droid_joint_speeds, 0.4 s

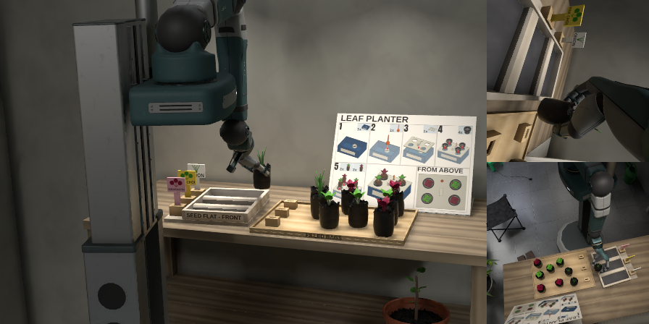R joints -81 71 110 -58 -61, 163 532 131, 60 42 -68, -58 81 -1, 44, tips 15 15 124, 21 75 125, 5 74 125. Torso joints 865. Base. Camera 363 -1516 634, -12 97 -22, 99 11 -4

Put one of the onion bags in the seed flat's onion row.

[-0.29, 0.06, -0.42, 0.35, -0.01, 0.70, 0.000, 0.000, 0.000, 0.000, 0.000, 0.000, 0.000, 0.000, 0.000, 0.000, 0.000, 0.000, 0.000]
